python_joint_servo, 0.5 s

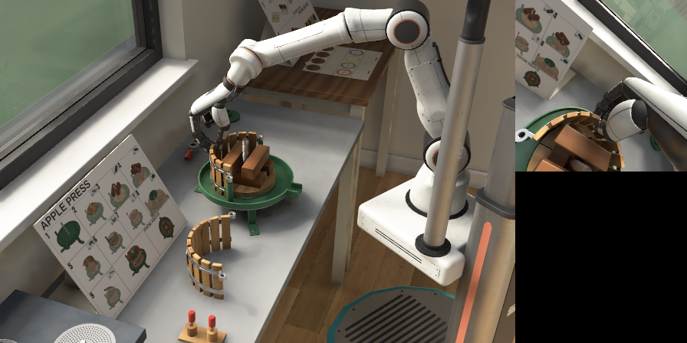R joints -40 17 97 -15 42 -2, 539 419 174, -10 -7 -99, 82 56 -12, 4, tips 22 55 175, 33 81 177, 9 80 177, -15 61 79, -31 59 72. Torso joints 422. Base. Camera -811 1271 1148, 67 -50 -56, -60 -80 0
arm.servo_j([-0.698, 0.295, 1.689, -0.269, 0.739, -0.039])
arm.gripper.move(0.004)
arm.move_thumb(0.022, 0.055, 0.175)
arm.move_index(0.033, 0.081, 0.177)
arm.move_middle(0.009, 0.080, 0.177)
arm.move_ring(-0.015, 0.061, 0.079)
arm.move_little(-0.031, 0.059, 0.072)
torso.move(0.422)
base.move(0.000, 0.000, 0.000)

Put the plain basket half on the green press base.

arm.servo_j([-0.698, 0.298, 1.690, -0.269, 0.738, -0.038])
arm.gripper.move(0.008)
arm.move_thumb(0.022, 0.053, 0.175)
arm.move_index(0.034, 0.082, 0.177)
arm.move_middle(0.009, 0.082, 0.177)
arm.move_ring(-0.015, 0.062, 0.079)
